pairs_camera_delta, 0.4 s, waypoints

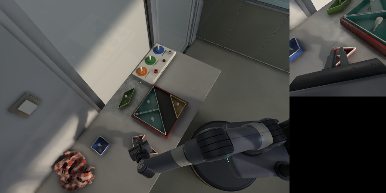R -47 250 947, -26 -31 92, 88 -47 9, 15. Base. Camera 1006, -11 -42 -90

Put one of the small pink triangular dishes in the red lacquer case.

position x=+5 y=-39 z=-45 rotation rx=-0.7 ry=-2.6 rz=-5.8 grip=-15 | base forward=+0 left=+0 turn_left=+0.0
